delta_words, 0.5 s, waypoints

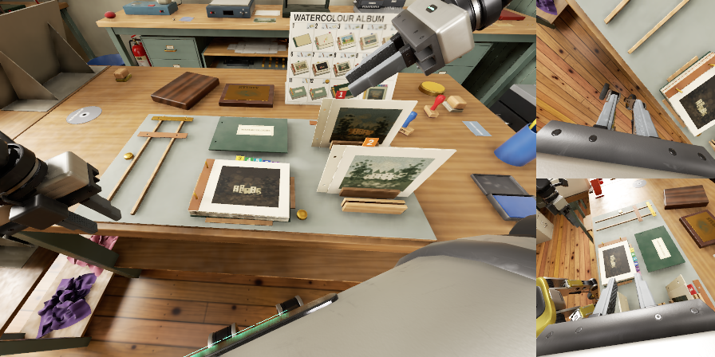R 145 149 321, -70 71 9, 13 -1 99, 30. L -286 302 147, 8 99 8, 83 -11 54, 30. Base. Head -20 52. Camera 434, 0 79 62, 100 0 0

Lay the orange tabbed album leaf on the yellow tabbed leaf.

R right 85 down 27 near 36 ccw 3 L right 101 down 3 away 86 tipaway 24 ccw 5 tipright 22 B500500500
